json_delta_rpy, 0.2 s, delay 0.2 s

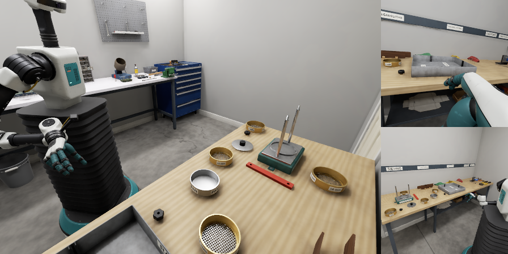R 327 -389 67, 67 -13 -73, 28 -87 41, 96, tips 15 -12 123, 24 105 124, 6 106 125, -10 40 66, -22 39 59. Base. Camera 822 -826 484, -13 88 -45, 99 14 0

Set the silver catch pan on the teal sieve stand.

{"arm": {"position": {"x": 0.3, "y": 0.0, "z": -0.1}}, "base": {"forward": 49.4, "left": -9.3, "turn_left": 4.3}}
